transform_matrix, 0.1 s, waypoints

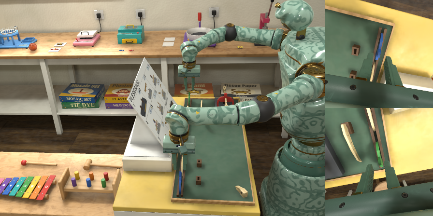R 614 -114 109, 0 -1 -100, 100 1 0, 24. L 615 534 111, 0 0 -100, 100 1 0, 24. Base. Camera 516 1536 927, 13 -86 -49, -99 -12 -5
right matrix: -0.009 1.000 -0.004 0.614 1.000 0.009 -0.005 -0.114 -0.005 -0.004 -1.000 0.109; gripper: 0.024
left matrix: -0.007 1.000 0.001 0.615 1.000 0.007 0.002 0.534 0.002 0.001 -1.000 0.111; gripper: 0.024
base: 0.000 0.000 0.000

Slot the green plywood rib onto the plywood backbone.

right matrix: -0.009 1.000 -0.004 0.615 1.000 0.009 -0.005 -0.114 -0.005 -0.004 -1.000 0.105; gripper: 0.023
left matrix: -0.006 1.000 0.002 0.615 1.000 0.006 0.002 0.533 0.002 0.002 -1.000 0.112
base: 0.000 0.000 -0.001
